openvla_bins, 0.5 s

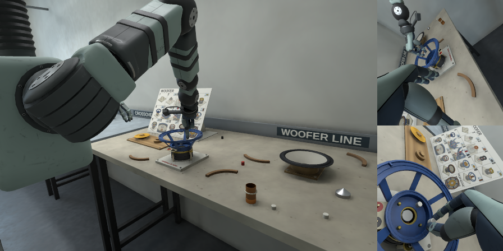R -4 38 875, 7 96 29, -4 -28 96, 2, tips 13 28 104, 13 47 105, 6 37 53, -8 36 47. L -316 -24 955, 8 97 24, -92 -2 40, 81, tips 13 18 100, 17 -93 103, 3 -97 101, -11 -97 98. Base. Camera 351, -7 -97 -23

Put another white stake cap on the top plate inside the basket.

128 135 130 128 128 128 0 128 128 128 128 128 128 128 128 128 128 128 128 128 128 128 128 128 128 255 128 128 128 128 128 128 128 128 128 128 128 128 128 128 128
